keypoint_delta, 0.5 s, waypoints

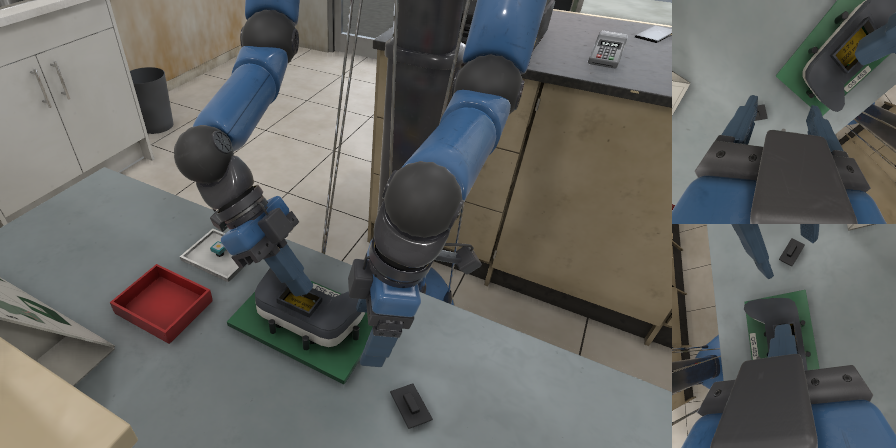R -52 510 475, 54 78 -32, -50 0 -87, 0. L 44 508 395, -19 98 5, -2 -5 100, 72. Base. Camera 1472, 0 64 77, 100 0 0

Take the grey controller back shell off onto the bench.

R501505501502501503498501496 L439520558498481539395471549 B500500500
